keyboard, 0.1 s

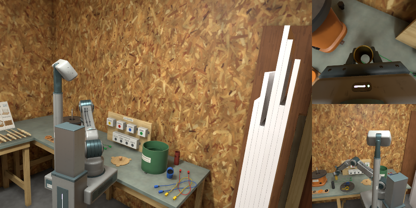R -593 775 2063, -3 74 68, 100 0 4, 41. Base. Camera 892, 2 22 98, 100 -8 0

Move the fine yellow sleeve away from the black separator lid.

> d13 f5 w18 x2
